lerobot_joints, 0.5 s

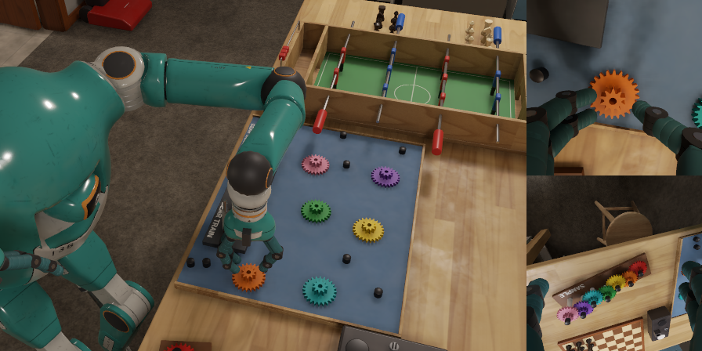R joints 125 110 -53 133 130 -91 -38, 333 -250 251, 16 23 -96, -17 96 20, 126, tips 0 -75 146, 12 74 147, -12 74 147. L joints 102 56 -59 110 -90 99 101, 472 110 57, -1 -1 -100, 91 42 -1, 34, tips 0 26 146, 12 -25 147, -12 -25 147. Torso joints 362. Base. Camera 855 -462 952, -38 61 -70, 85 53 0
{"right_j1.pos": 124.6, "right_j2.pos": 110.2, "right_j3.pos": -53.2, "right_j4.pos": 133.3, "right_j5.pos": 130.0, "right_j6.pos": -91.3, "right_j7.pos": -37.9, "right_grip.pos": 100, "right_thumb_x.pos": 0.0, "right_thumb_y.pos": -74.9, "right_thumb_z.pos": 145.6, "right_index_x.pos": 11.5, "right_index_y.pos": 73.6, "right_index_z.pos": 146.7, "right_middle_x.pos": -11.5, "right_middle_y.pos": 73.6, "right_middle_z.pos": 146.7, "left_j1.pos": 102.3, "left_j2.pos": 56.4, "left_j3.pos": -58.9, "left_j4.pos": 110.2, "left_j5.pos": -89.5, "left_j6.pos": 98.7, "left_j7.pos": 100.9, "left_grip.pos": 27, "left_thumb_x.pos": 0.0, "left_thumb_y.pos": 26.4, "left_thumb_z.pos": 145.8, "left_index_x.pos": 11.5, "left_index_y.pos": -25.2, "left_index_z.pos": 146.9, "left_middle_x.pos": -11.5, "left_middle_y.pos": -24.7, "left_middle_z.pos": 146.7, "t1.pos": 362.0, "forward.pos": 0.0, "left.pos": 0.0, "turn_left.pos": 0.0}

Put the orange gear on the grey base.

{"right_j1.pos": 124.5, "right_j2.pos": 110.2, "right_j3.pos": -53.2, "right_j4.pos": 133.3, "right_j5.pos": 130.0, "right_j6.pos": -91.3, "right_j7.pos": -37.9, "right_grip.pos": 100, "right_thumb_x.pos": 0.0, "right_thumb_y.pos": -74.9, "right_thumb_z.pos": 145.6, "right_index_x.pos": 11.5, "right_index_y.pos": 73.6, "right_index_z.pos": 146.8, "right_middle_x.pos": -11.5, "right_middle_y.pos": 73.6, "right_middle_z.pos": 146.8, "left_j1.pos": 100.9, "left_j2.pos": 55.5, "left_j3.pos": -60.2, "left_j4.pos": 110.4, "left_j5.pos": -91.7, "left_j6.pos": 97.6, "left_j7.pos": 101.3, "left_grip.pos": 27, "left_thumb_x.pos": 0.0, "left_thumb_y.pos": 25.7, "left_thumb_z.pos": 145.8, "left_index_x.pos": 11.5, "left_index_y.pos": -24.5, "left_index_z.pos": 146.8, "left_middle_x.pos": -11.5, "left_middle_y.pos": -25.0, "left_middle_z.pos": 147.0, "t1.pos": 361.9, "forward.pos": 0.0, "left.pos": 0.0, "turn_left.pos": 0.0}
